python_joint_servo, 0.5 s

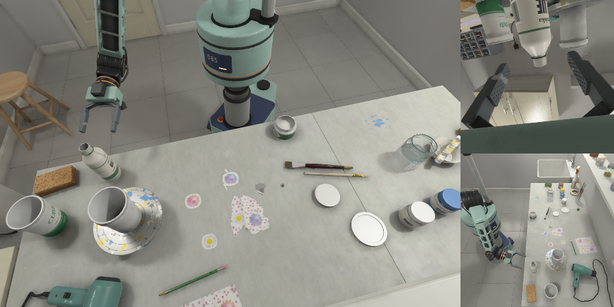R joints 7 53 -10 105 131 69 23, 731 -21 140, 84 51 -21, -52 86 0, 80. Torso joints 139. Camera 875 542 665, -43 -31 -85, -53 85 -4
arm.servo_j([0.127, 0.930, -0.177, 1.830, 2.278, 1.198, 0.395])
arm.gripper.move(0.080)
torso.move(0.139)

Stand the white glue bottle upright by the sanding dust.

finish()
